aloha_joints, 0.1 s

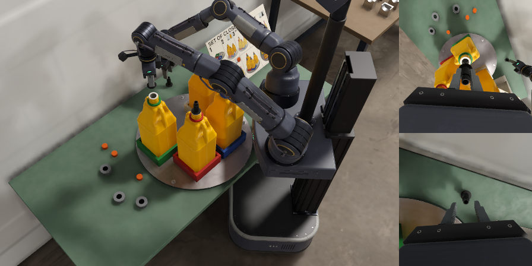R joints 35 68 25 58 -51 58 24, 586 -399 77, 0 1 -100, -36 -93 -1, 42. L joints -29 57 -1 34 -17 98 37, 587 -2 451, 0 0 -100, 18 -98 0, 20. Torso joints 573. Base. Camera 346 1067 1620, 3 -58 -81, -100 -5 0
[-0.499, 0.989, -0.026, 0.599, -0.289, 1.713, 0.649, 0.18, 0.605, 1.188, 0.445, 1.011, -0.888, 1.005, 0.410, 0.38, 0.573, 0.000, 0.000, 0.000]

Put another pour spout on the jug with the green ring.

[-0.483, 0.971, -0.027, 0.734, -0.288, 1.598, 0.667, 0.00, 0.608, 1.259, 0.422, 0.968, -0.897, 0.965, 0.400, 0.38, 0.573, 0.000, 0.000, 0.000]
